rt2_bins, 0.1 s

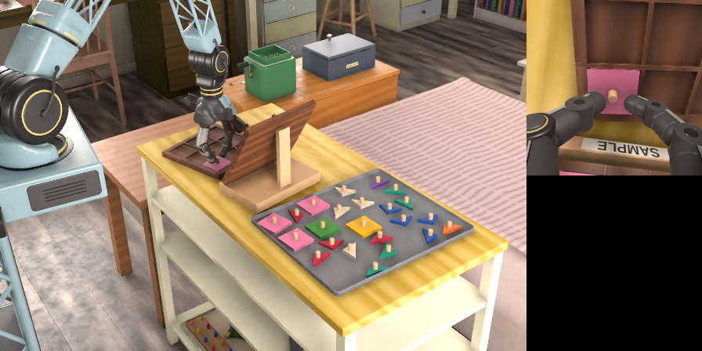R 544 257 51, 1 0 -100, 91 41 1, 19, tips 0 -22 176, 30 126 156, 0 21 178, -30 126 156. Base. Camera -34 -1352 983, 35 79 -51, 90 -43 -4

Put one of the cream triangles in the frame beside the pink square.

0 131 128 134 128 128 128 222 128 128 128 128 128 128 128 128 128 128 128 128 128 128 128
